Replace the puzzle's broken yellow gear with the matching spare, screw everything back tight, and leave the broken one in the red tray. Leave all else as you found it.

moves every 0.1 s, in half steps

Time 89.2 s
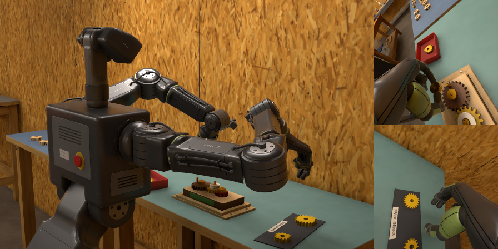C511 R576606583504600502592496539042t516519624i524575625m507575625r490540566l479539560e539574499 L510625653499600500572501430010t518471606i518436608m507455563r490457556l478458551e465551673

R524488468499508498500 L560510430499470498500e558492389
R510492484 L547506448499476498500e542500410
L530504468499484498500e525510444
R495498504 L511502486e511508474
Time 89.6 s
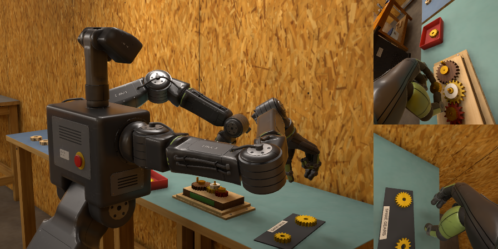C511 R579605580504600502593495537042t516519624i524575625m507575625r490540566l479539560e537574496 L519627643499600500582501443010t518471606i518436608m507455563r490457556l478458551e475551654

hold
L496496501499500498500
hold
hold
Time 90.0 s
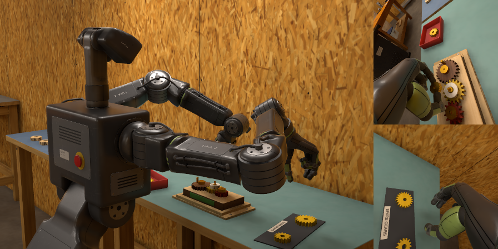C511 R578605580504600502593495537042t516519624i524575625m507575625r490540566l479539560e537574496 L519627643500600500582500443010t518471606i518436608m507455563r490457556l478458551e475551653

hold
R496498501 L497500503
R495498504 L495500506
hold
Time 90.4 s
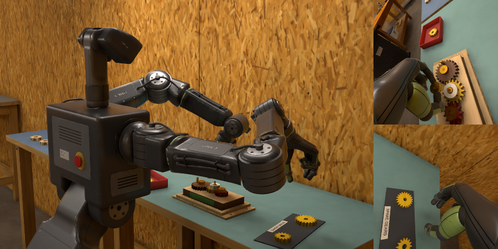C511 R578605580504600502593495537042t516519624i524575625m507575625r490540566l479539560e537574496 L519627643500600500582500443010t518471606i518436608m507455563r490457556l478458551e475551654

hold
hold
L503500503
L511504507e508522498
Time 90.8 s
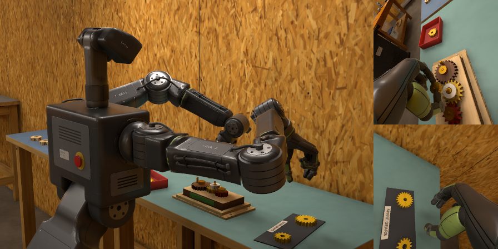C511 R578605580504600502593495537042t516519624i524575625m507575625r490540566l479539560e537574496 L520628644500600500582500443010t518471606i518436608m507455563r490457556l478458551e475551654

L514510511e510530499
L513514509e510532499
L507514504e508528500
L501512502e504520501
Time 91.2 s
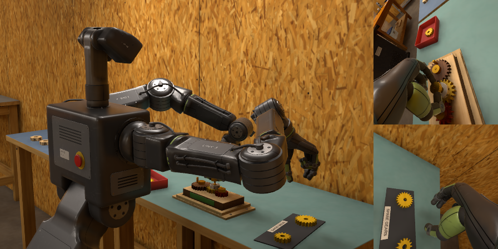C511 R578605581504600502593495537042t516519624i524575625m507575625r490540566l479539560e537574497 L523631645500600500582500443010t518471606i518436608m507455563r490457556l478458551e477557654

L496510501e504516501
L496508499e503518503
hold
L496500501
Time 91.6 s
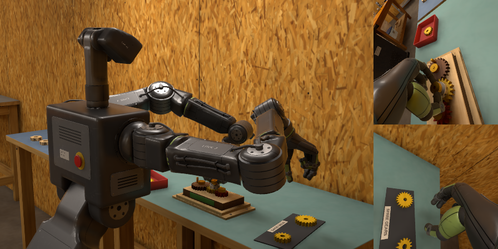C511 R578605580504600502593495537042t516519624i524575625m507575625r490540566l479539560e537574496 L523633645500600500582500443010t518471606i518436608m507455563r490457556l478458551e477560656

hold
hold
L496498501500524500500e497508511
L495496504500552500500e492514529
L495498504500582500500e483522549
